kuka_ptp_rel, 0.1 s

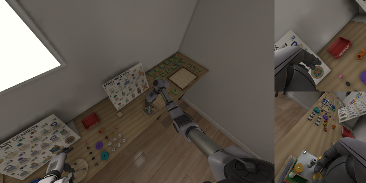R joints 27 16 64 52 -98 -97, 501 -310 106, 0 1 -100, -5 100 1, 12, tips 15 34 125, 22 61 126, 5 61 126, -11 40 66, -27 37 59. L joints -19 19 133 11 -76 13, 369 320 220, 0 0 -100, -100 0 0, 96, tips 15 12 123, 26 -105 124, 5 -106 125, -16 -106 122, -40 -102 103. Torso joints 711. Base. Head -28 58. Camera 221 -32 910, 47 -25 -85, -47 -88 0

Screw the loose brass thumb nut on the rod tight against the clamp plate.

R: GRIP(0.0)
R: SET_thumb({thumb_x 1.0, thumb_y 5.9, thumb_z -2.5})
R: SET_index({index_x 0.9, index_y -0.2, index_z -1.5})
R: SET_middle({middle_x 0.0, middle_y -6.5, middle_z -1.7})
R: SET_ring({ring_x 0.0, ring_y 0.0, ring_z -2.1})
R: SET_little({little_x 0.3, little_y 0.1, little_z -1.6})
